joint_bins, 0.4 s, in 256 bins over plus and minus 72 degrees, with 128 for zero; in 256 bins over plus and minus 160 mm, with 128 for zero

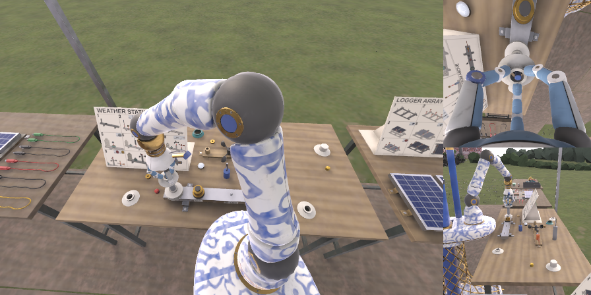R joints -14 19 27 110 -10 53 -96, 393 245 182, -1 0 -100, -78 63 1, 29, tips 0 -22 146, 19 11 146, -21 12 146. Torso joints 585. Base. Head -14 50. Camera 15 132 754, 62 -16 -77, -25 -97 0

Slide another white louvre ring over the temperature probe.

126 133 127 131 125 120 131 26 128 128 128 128 128 128 128 128 128 128 128 128 128 128 128
